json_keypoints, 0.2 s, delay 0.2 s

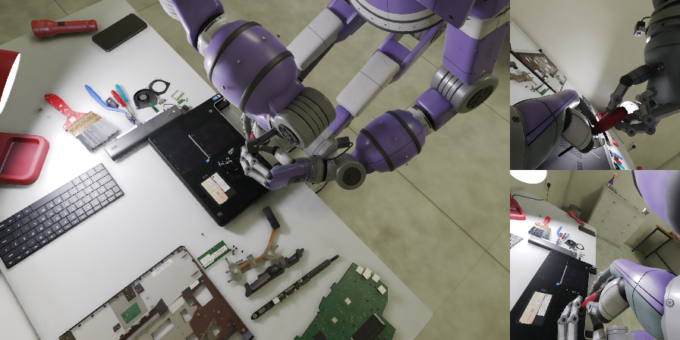R 361 73 157, 3 2 -100, -30 -95 -3, 11, tips 17 36 122, 22 62 124, 3 62 124, -10 41 57. L 366 64 106, 21 -98 -2, -98 -21 -5, 9, tips 16 -30 125, 21 -55 125, 4 -54 125, -10 -34 99. Base. Camera 655 340 788, -35 -30 -89, -76 65 8
{"right": {"points": [356.6, 71.3, 276.8, 365.3, 88.0, 157.3, 355.9, 58.6, 156.5], "thumb": [17.1, 36.5, 122.1], "index": [22.3, 62.4, 124.2], "middle": [3.0, 62.2, 124.0], "ring": [-9.8, 41.0, 57.0]}, "left": {"points": [341.2, 181.0, 108.4, 352.2, 60.7, 105.5, 380.7, 66.8, 106.9], "thumb": [15.9, -30.2, 124.8], "index": [20.6, -54.5, 125.4], "middle": [3.8, -54.3, 125.0], "ring": [-10.2, -34.1, 99.0]}, "base": [0.0, 0.0, 0.000]}

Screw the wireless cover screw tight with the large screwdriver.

{"right": {"points": [357.1, 71.1, 273.9, 363.6, 83.0, 154.2, 356.9, 64.1, 153.7], "thumb": [17.1, 69.5, 105.1], "index": [20.4, 44.2, 117.1], "middle": [4.8, 43.0, 115.0], "ring": [-9.8, 41.2, 56.6]}, "left": {"points": [341.8, 180.3, 108.1, 353.0, 60.0, 105.5, 381.3, 66.1, 106.9], "thumb": [15.9, -30.0, 123.9], "index": [21.2, -54.0, 125.1], "middle": [3.7, -53.6, 124.2], "ring": [-9.5, -37.7, 100.9]}, "base": [0.0, 0.2, 0.000]}
